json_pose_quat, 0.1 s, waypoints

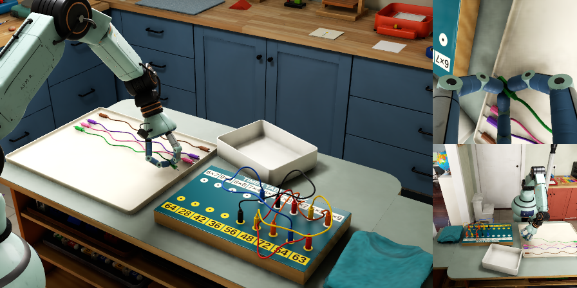R 499 -93 833, -11 -47 -87, 21 85 -49, 10, tips 0 -11 129, 13 5 131, -13 5 131. Base. Camera -552 -984 1669, 71 50 -49, 57 -82 -2
{"arm": {"position": [0.499, -0.093, 0.833], "rotation": [0.028, -0.117, -0.961, 0.250], "gripper": 0.010, "thumb": [0.000, -0.011, 0.129], "index": [0.013, 0.005, 0.131], "middle": [-0.013, 0.005, 0.131]}, "base": [0.000, 0.000, 0.000]}

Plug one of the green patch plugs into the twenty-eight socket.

{"arm": {"position": [0.489, -0.105, 0.868], "rotation": [0.017, -0.177, -0.969, 0.171], "gripper": 0.000, "thumb": [0.000, -0.010, 0.129], "index": [0.006, 0.003, 0.127], "middle": [-0.006, 0.003, 0.126]}, "base": [0.001, 0.000, 0.000]}
